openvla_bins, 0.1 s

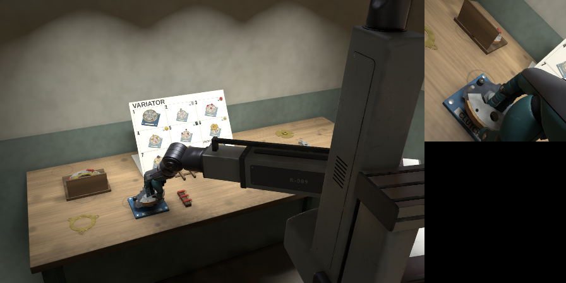R -198 188 1282, -5 90 44, -62 -37 69, 29, tips 15 25 122, 24 68 123, 6 69 122, -8 29 64, -17 31 57. Base. Camera 1674, 2 -89 -46

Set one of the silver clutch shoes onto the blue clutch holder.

129 130 129 128 128 128 38 129 128 128 128 127 128 129 128 129 128 128 128 128 128 128 128 128 128
